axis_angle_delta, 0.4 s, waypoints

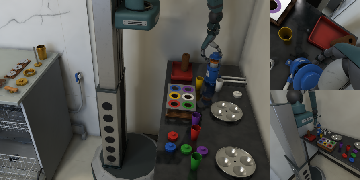R 482 147 1023, 58 -14 -80, -78 19 -60, 67, tips 16 6 125, 21 88 126, 4 89 125. Camera 242 -1271 1766, -13 80 -58, 99 16 0

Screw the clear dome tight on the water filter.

position: 0.3 0.5 -0.1; rotation: 0.00 0.00 -1.00 37.0; gripper: 5.2; thumb: 0.0 2.0 -0.1; index: -0.1 -1.4 -0.1; middle: 0.1 -0.9 -0.1
